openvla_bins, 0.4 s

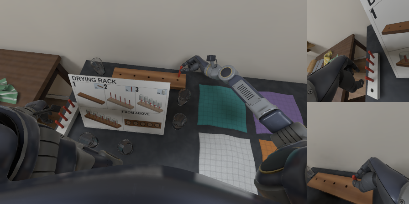R 156 -182 731, -78 17 60, 13 -89 43, 2, tips 15 32 125, 16 55 126, 6 44 68, -10 42 60, -21 40 55. L -453 67 606, -12 52 85, 42 80 -43, 14, tips 15 -27 124, 15 -68 126, 6 -44 74, -10 -40 66, -21 -39 60. Base. Head 6 64. Camera 726, 0 -43 -90

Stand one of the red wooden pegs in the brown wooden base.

125 129 135 128 128 128 0 128 128 128 128 128 128 128 128 128 128 128 128 128 128 128 128 128 128 128 128 128 37 128 128 128 128 128 128 128 128 128 128 128 128 128 128 128 128 128 128 128 128
